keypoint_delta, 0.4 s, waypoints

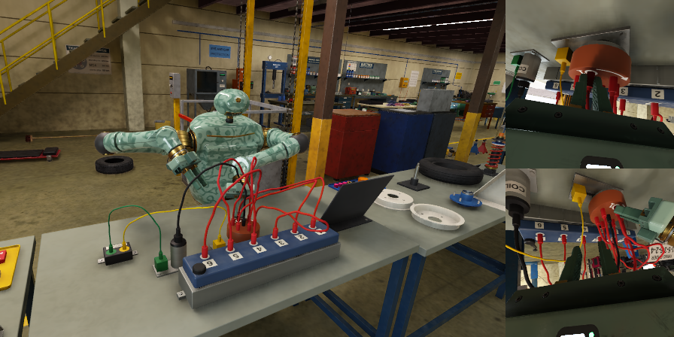R -162 392 994, 64 71 -31, 43 1 90, 28. L -24 521 1030, 0 71 -71, 100 1 0, 11. Base. Camera 627, 2 31 95, 100 -6 0

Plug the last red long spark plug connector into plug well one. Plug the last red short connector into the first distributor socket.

R501501499500500500500500500 L501515495488506507511506507 B500500500
